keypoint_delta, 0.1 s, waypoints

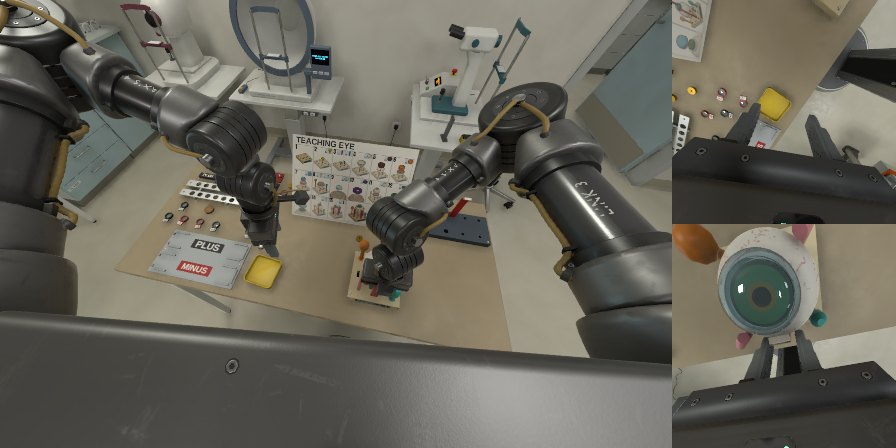R 117 599 189, 0 100 4, 98 0 -21, 32. L -151 486 270, 0 100 -1, 7 -1 -100, 63. Base. Camera 1584, 0 84 54, 100 0 0

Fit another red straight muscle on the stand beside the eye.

R500492500 L500500502500499491500502500 B500500500
